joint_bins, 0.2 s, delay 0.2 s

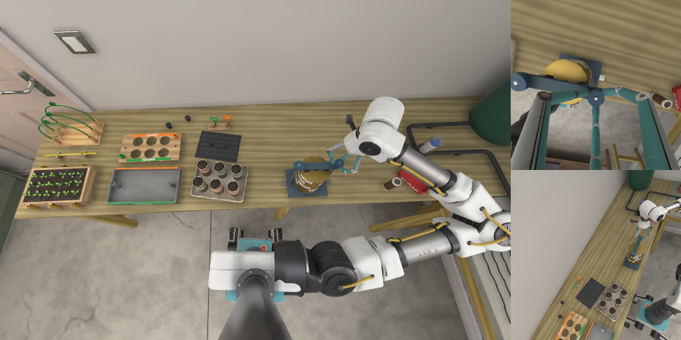R joints 130 75 -97 134 117 -104 166, 387 -312 232, 0 0 -100, -24 -97 0, 28, tips 0 -21 198, 18 10 199, -17 10 199. Torso joints 337. Base. Camera 72 -8 962, 36 1 -93, 2 -100 -1

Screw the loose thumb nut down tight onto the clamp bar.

124 128 132 128 128 127 85 48 128 126 128 129 129 128 128 129 128 128 128 128 128
